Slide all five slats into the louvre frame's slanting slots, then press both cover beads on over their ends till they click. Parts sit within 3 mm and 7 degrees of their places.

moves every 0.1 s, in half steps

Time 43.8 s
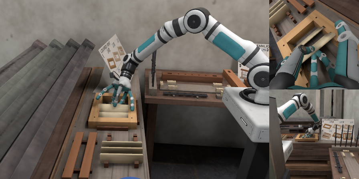C524 R479638515472570434500569573006t500489647i589471645m506508647r493509647l412471645e567531517

Rm500501499
Rt500500499m500501499r500501499
Rt500499499i502500499m501501499r499501499l498499499
Rt500495500i506498497m503504500r497504500l494498497
R503498499t500494500i512496494l486495492
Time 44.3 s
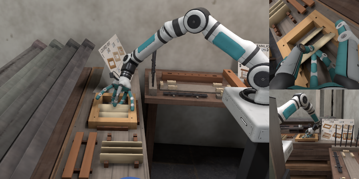C524 R479638515472570434500569573011t500487646i590470644m508510646r492510647l410471644e567531517

Rt500496500i517495490r498503500l486495492
Rt500499500l485495490
Ri511497491l491497494
Ri508497494l493498494
Ri506498495l494498496
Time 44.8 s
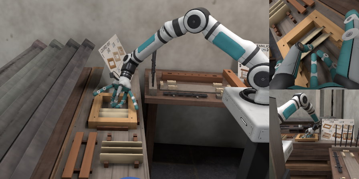C524 R479638515472570434500569573018t500483646i609465632m510514647r490513647l392465633e567531517

hold
hold
R502482505l499500499
R502464505502500501500
R503448486508500502500
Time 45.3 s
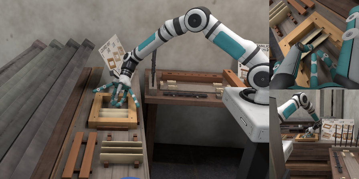C524 R479636515472570434500569573018t500483646i613463629m510514647r490513647l388464630e568529517

R506444456513500500500
R511456427520500501500
R517472410526500502500
R524486401529498501500
R528492398531498500500
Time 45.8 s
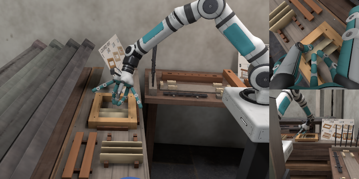C524 R483626497471581449499553585018t500483646i613463629m510514647r490513647l388464629e576512501

R529496396531500500500
R528496398530500502500
R530496399530498502500
R528496398531498500500
R525498403529500501500
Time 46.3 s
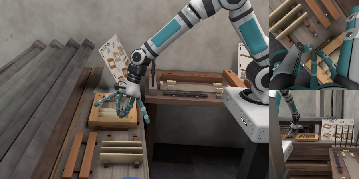C524 R490626470471592474498526596018t500483646i613463629m510514647r490513647l388464629e585502482

R524498409526500502500
R523498418524500501500
R520500423522500500500
R516512432518500500500
R508522442513500500500
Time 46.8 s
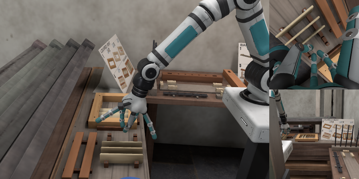C524 R495627448471595495497505600018t500483646i613463629m510514647r490513647l388464629e589501469

R502522459509500500500
R502518474504500500500
R503510490
hold
R501498503500500500500
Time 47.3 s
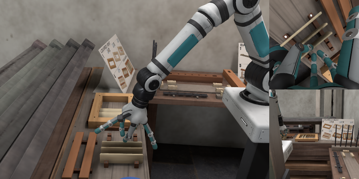C524 R495631441471596499497500600018t500483646i613463629m510514647r490513647l388464629e586503465

hold
hold
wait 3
R502498505
hold
hold
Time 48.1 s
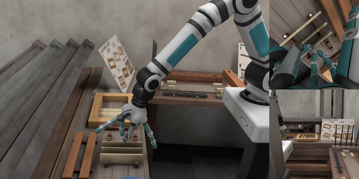C524 R495631442471596499498500600018t500483646i613463629m510514647r490513647l388464629e586503465

hold
R499512502
R495528502
R492532503
R495526502
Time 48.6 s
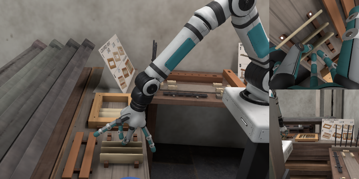C524 R493636442471596499497500600018t500483646i613463629m510514647r490513647l388464629e582506464

R499514502
hold
hold
hold
Rt500503500m498497500r502498500
Rt500504500m497495500r503496500
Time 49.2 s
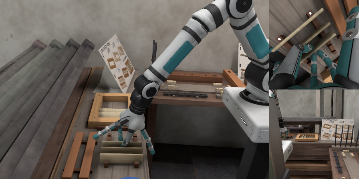C524 R493638442471596499497500600016t500485646i613463629m509513647r490513647l388464629e581507464

Rt500504500r503496500
Rt500505500m496495499r504496500
Rt500504500m496495499r504496499
Rm497496500r504496500
Rt500501499m499499499r503497500
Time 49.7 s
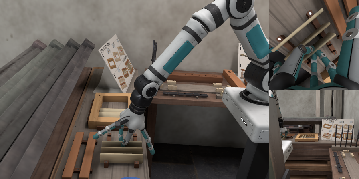C524 R493638442471596499497500600007t500488647i613463629m507509648r493509648l388464629e581507464

Rt500506496i498500501m496495496r504496496l501500501
Rt500511493i495502504m493492493r506492493l503501503
Rt500514492i494502505m491489492r508490491l506502505
R501488503i494502505l506502505
R501472503t500512493i494502505l506502505
R502452505497500501500i494502505l506502505
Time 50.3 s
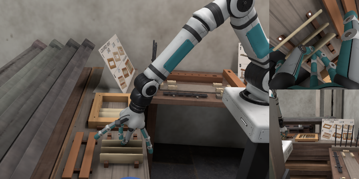C524 R493636442471596499497500600004t500490646i605466635m506508647r494508647l394466634e582506464

R501434512494500499500i494502504l506502504
R496438536487500498500i494502504l506502504
R490464571481500497500i493502504r507491493l506502504
R486488598477500498500i493502504l507502504
R483498607474498498500i493502504m492490492l507502504
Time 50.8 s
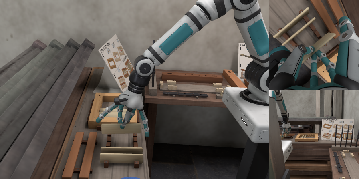C524 R491625452472595489498511599004t500490646i597468641m506508647r494508647l401468640e587501474

R484500610474498498500i493502504l507502504
R483500612474500498500
R485500613474500498500l504501502
R485500613474498498500
R483500612474498498500
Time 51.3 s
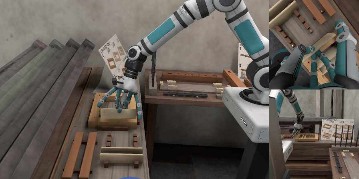C524 R486625484474589464497537593004t500490646i589471645m506508647r494508646l410471645e581506491

R482500614474500498500
R482500614474500498500
R485502613474500498500
R484502610475500497500
R484502610475500497500
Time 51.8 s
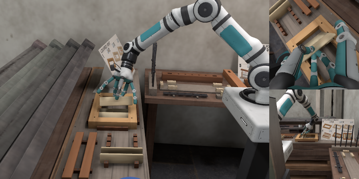C524 R481625513476579443498558581004t500490646i589471645m506508647r494508646l410471645e573520511

R486508596479498498500
R493520574482500500500r508492494
R497524547487500500500
R498522526491500500500
R499514511496500500500
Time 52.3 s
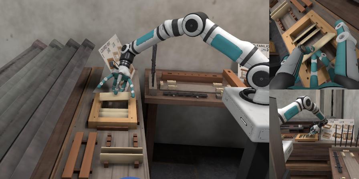C524 R479630531477569431498570571004t500490646i589471645m506508647r494508647l410471645e568537524

hold
hold
hold
hold
R503498499
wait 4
R502498496
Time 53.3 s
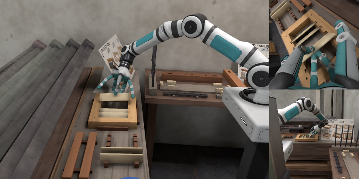C524 R479631532477569431498571571004t500490646i589471645m506508647r494508647l410471645e567538525

hold
R502498496
hold
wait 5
R501502494
R502506487502502501500
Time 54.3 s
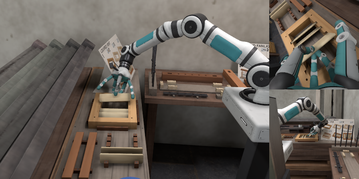C524 R479631530477569431498570571004t500490646i589471645m506508647r494508647l410471645e567538524

R502508487
R501506489
R501506489t499512493m491489492r507493495
R501506489
R502506492501502503500
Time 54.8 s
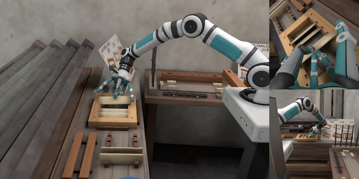C524 R479634528476569432499570571004t500490646i589471645m506508647r494508647l410471645e567537523

R504506491500506504500
R506504492500506504500
R506506492500504504500
R503508488
R502508487
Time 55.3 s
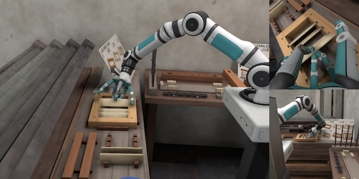C524 R479636525472568433499570571004t500490646i589471645m506508647r494508647l410471645e568535522

R502508487
R503508490
R503504495
R502500496
hold
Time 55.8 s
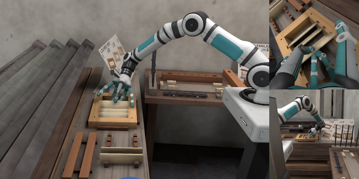C524 R479638524472568433499570571004t500490646i589471645m506508647r494508647l410471645e567535522

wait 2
Rt499506497m495494496r504496497
Rt500501500m500499500r500499500
Rt500499500m500501500r500501500
Rm500501500r500501500
Rt500499499m500501499r500501499
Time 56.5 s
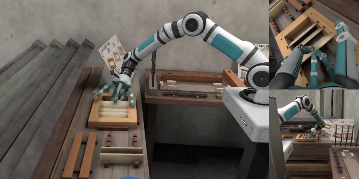C524 R479638524472568433499570571008t500488647i589471645m507510648r493510648l410471645e567535522

Rm501501499r499501499
Rt500495499i502500499m503504499r497504499l498500499
Rt500495500i512496493l488496494
Ri513496492l487496492
Rt500499501i513496492l487496492
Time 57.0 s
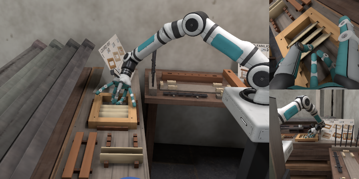C524 R479638524472568433499570571018t500483646i599468640m510513647r490513646l400467639e567535522

Ri512496491l490497493
Ri510497492l489497491
Ri508497493
hold
Rl498499498
